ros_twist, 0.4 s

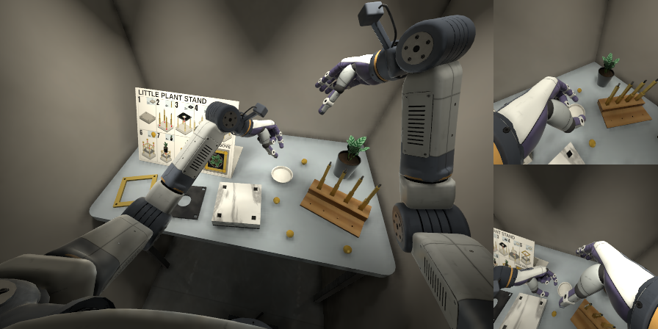R 620 -81 1212, 0 53 -85, 100 0 0, 96, tips 15 -12 123, 21 106 124, 4 106 125, -13 107 122, -28 104 102. L 609 7 1022, -17 -57 -80, -96 29 0, 19, tips 15 -23 124, 16 -71 125, 6 -44 75, -10 -40 67, -22 -39 60. Base. Camera 127 15 1480, 65 13 -75, 19 -98 0

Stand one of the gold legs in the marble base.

right_twist: {linear: {x: 0.000, y: 0.000, z: 0.000}, angular: {x: 0.00, y: 0.00, z: 0.00}}
right_gripper: {position: 0.096}
right_thumb: {thumb_x: 0.000, thumb_y: 0.000, thumb_z: 0.000}
right_index: {index_x: 0.000, index_y: 0.000, index_z: 0.000}
right_middle: {middle_x: 0.000, middle_y: 0.000, middle_z: 0.000}
right_ring: {ring_x: 0.000, ring_y: 0.000, ring_z: 0.000}
right_little: {little_x: 0.000, little_y: 0.000, little_z: 0.000}
left_twist: {linear: {x: 0.028, y: -0.206, z: -0.115}, angular: {x: -0.04, y: 0.01, z: -0.17}}
left_gripper: {position: 0.020}
left_thumb: {thumb_x: 0.000, thumb_y: 0.000, thumb_z: 0.000}
left_index: {index_x: -0.002, index_y: 0.000, index_z: 0.002}
left_middle: {middle_x: 0.000, middle_y: 0.000, middle_z: 0.000}
left_ring: {ring_x: 0.000, ring_y: 0.000, ring_z: 0.000}
left_little: {little_x: 0.000, little_y: 0.000, little_z: 0.000}
cmd_vel: {linear: {x: 0.000, y: 0.000}, angular: {z: 0.000}}
